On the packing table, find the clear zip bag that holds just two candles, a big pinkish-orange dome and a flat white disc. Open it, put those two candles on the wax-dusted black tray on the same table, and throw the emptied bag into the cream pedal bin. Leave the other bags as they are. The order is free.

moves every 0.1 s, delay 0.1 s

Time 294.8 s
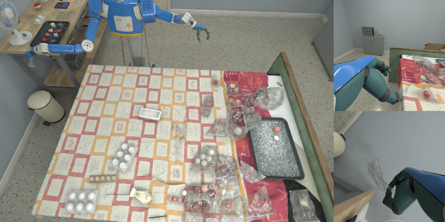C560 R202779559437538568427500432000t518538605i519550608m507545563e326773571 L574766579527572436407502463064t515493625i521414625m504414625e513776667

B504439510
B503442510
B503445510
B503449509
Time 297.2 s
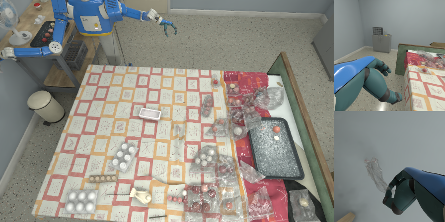C560 R140779544431538562433500426000t518538605i519550608m507545563e262773565 L509766596532572439411502455064t515493625i521414625m504414625e440776678

B533489531
B543486540
B545486541
B539488535
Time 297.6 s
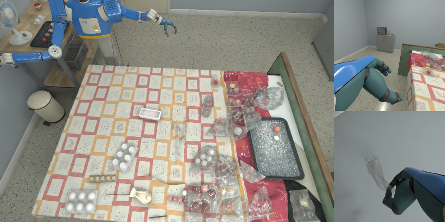C560 R146778518426538556439500421000t518538605i519550609m507545563e265773549 L509766599537572441414501448064t515493625i521414625m504414625e433776675

B525492523
hold
hold
hold
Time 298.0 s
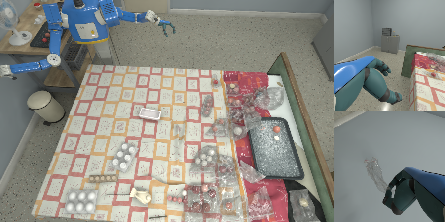C560 R151780492423538551445501417000t518538605i519550609m507545563e269773533 L507766598541573445418502442064t515493625i521414625m504414625e427776670

hold
hold
hold
hold
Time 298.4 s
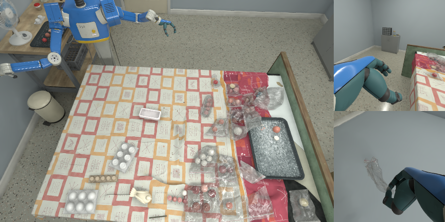C560 R152779493423538551445500417000t518538605i519550609m507545563e269773533 L509766599541573444418502442064t515493625i521414625m504414625e428776671

hold
hold
hold
hold
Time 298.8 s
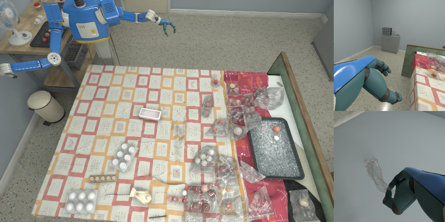C560 R151778494423538551445500417000t518538605i519550609m507545563e269773533 L508766599541572444418502442064t515493625i521414625m504414625e428776671

R499500501 L499500501
R499503501e500504500 L499502501e500504500
R500507501e500508500 L500506501e501508500
R500510501e500512500 L500510501e501511500
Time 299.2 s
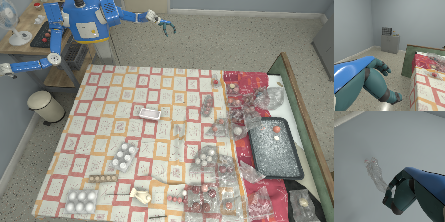C560 R151779494423538551445500417000t518538605i519550609m507545563e268774533 L508767599541572444418502442064t515493625i521414625m504414625e427777671

R500512501e500514500 L500512501e501514500
R499516501e500517500 L499516501e500517500
R499519501e500520500 L499519501e500520500
R500522501e500522500 L500522501e499522500
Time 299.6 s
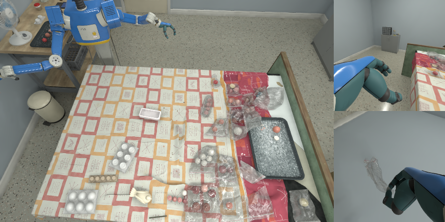C560 R151786494423538551445500417000t518538605i519550609m507545563e268782533 L508774599541572444418502442064t515493625i521414625m504414625e427785671

R500524501e500523501 L500524501e498524499
R500525501e500523502 L500525501e498524499
R499522501e499522501 L499521501e499522500
R499520501e499521500 L499520501e500521500
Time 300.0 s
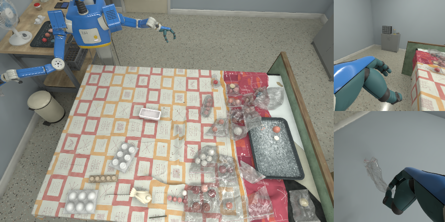C560 R151796494423538551445500417000t518538605i519550609m507545563e269789534 L508783599541572444418502442064t515493625i521414625m504414625e427792671

R500520501e500521500 L500519501e501521500
R500520500e500521500 L500520501e501521500
R500520500e500521500 L500520501e501521500
R499518501e500521500 L499519501e501521500
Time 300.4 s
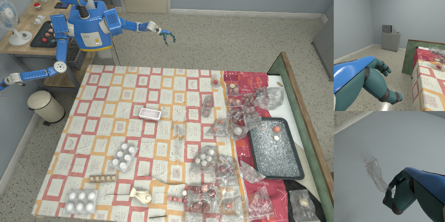C560 R151806493423538551445500417000t518538605i519550609m507545563e268801534 L508793599541572444418502442064t515493625i521414625m504414625e427803671

R499520501e500522500 L499519501e501522500
R500521501e500522500 L500520500e501522499
R500521501e500521500 L500520500e501521499
R500519501e500520500 L500519501e500520500
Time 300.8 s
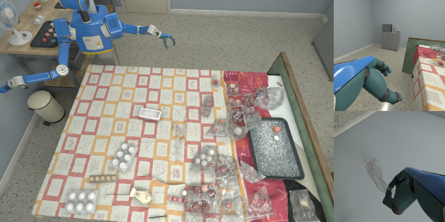C560 R151814494423538551445500417000t518538605i519550609m507545563e268808534 L508801599541572444418502442064t515493625i521414625m504414625e427810671

R499519501e500520500 L499519501e500520500
R499519501e500520500 L499519501e500520500
R500519501e500520500 L499519501e500520500
R500519500e500520500 L500519501e500520500
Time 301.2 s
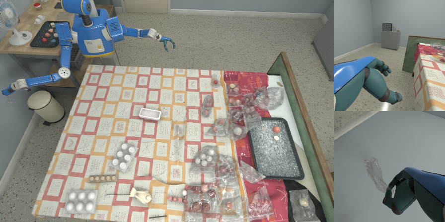C560 R151822494423538551445500417000t518538605i519550609m507545563e268816534 L508810599541572444418502442064t515493625i521414625m504414625e427819671

R500520500e500521500 L500519501e500521500
R499519501e500521500 L500519501e501521500
R499521501e500522500 L499521501e500522500
R500521501e500522500 L500520501e500522500
